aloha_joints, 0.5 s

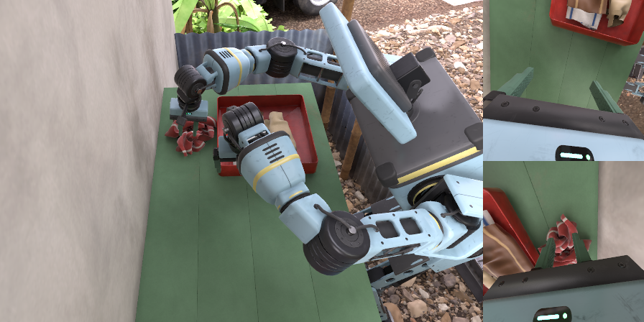R joints 136 20 -97 54 -88 91 -56, 699 -206 107, 14 -9 -99, 99 0 14, 33. L joints 143 23 -84 84 113 -91 -26, 540 50 211, -1 -26 -96, -100 1 1, 110. Torso joints 288. Base. Camera 583 736 974, -4 -68 -73, -100 6 0
[2.496, 0.404, -1.467, 1.460, 1.974, -1.590, -0.454, 1.00, 2.375, 0.341, -1.687, 0.944, -1.541, 1.581, -0.969, 0.30, 0.288, 0.000, 0.000, 0.000]

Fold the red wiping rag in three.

[2.496, 0.405, -1.467, 1.460, 1.974, -1.589, -0.454, 1.00, 2.329, 0.249, -1.714, 0.856, -1.584, 1.537, -0.958, 0.30, 0.288, 0.000, 0.000, 0.000]
